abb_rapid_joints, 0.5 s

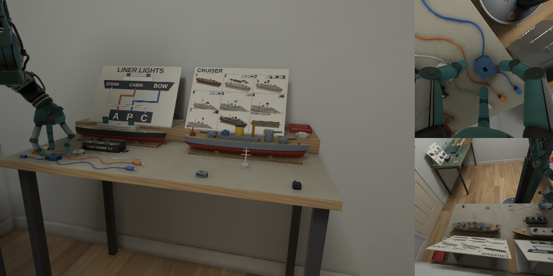R joints -100 24 55 -37 -95 -67, 75 403 37, 0 0 -100, -98 19 0, 64, tips 0 -40 152, 34 20 152, -35 20 153. Torso joints 813. Base. Camera 342 -597 322, 27 93 -26, 96 -28 2
MoveAbsJ [-100.0,24.1,55.4,-37.0,-94.7,-67.3], vmax, fine, tool0;
g_MoveTo 63.9;
Set_thumb [0.0,-40.5,152.3];
Set_index [34.5,19.9,152.2];
Set_middle [-35.1,20.3,152.6];
Set_torso [812.6];
Set_base [0.0,0.0,0.0];

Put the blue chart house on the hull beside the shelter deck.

MoveAbsJ [-99.9,25.8,48.3,-36.9,-90.3,-64.1], vmax, fine, tool0;
g_MoveTo 64.1;
Set_thumb [0.0,-40.6,152.3];
Set_index [34.7,19.7,152.2];
Set_middle [-35.4,20.1,152.5];
Set_base [0.2,0.0,0.0];
